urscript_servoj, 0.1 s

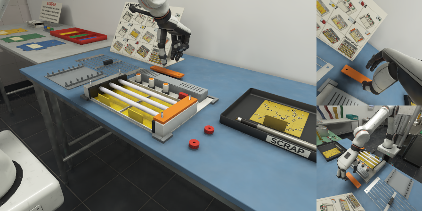R joints -5 31 82 -14 33 0, 807 79 84, 3 0 -100, 100 1 3, 51, tips 21 30 176, 34 103 178, 9 103 178, -14 57 94, -31 55 84. Torso joints 416. Base. Camera 77 -471 380, 66 55 -50, 65 -76 1
servoj([-0.0908, 0.5415, 1.4364, -0.2494, 0.5733, 0.0058])
rq_move(159)
set_thumb([0.021, 0.030, 0.176])
set_index([0.034, 0.103, 0.178])
set_middle([0.009, 0.103, 0.178])
set_ring([-0.014, 0.057, 0.094])
set_little([-0.031, 0.055, 0.084])
set_torso([0.416])
set_base([0.000, 0.000, 0.0000])

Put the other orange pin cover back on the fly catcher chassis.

servoj([-0.0901, 0.5444, 1.4401, -0.2465, 0.5646, 0.0083])
set_thumb([0.022, 0.030, 0.176])
set_ring([-0.014, 0.057, 0.093])
set_little([-0.030, 0.055, 0.084])
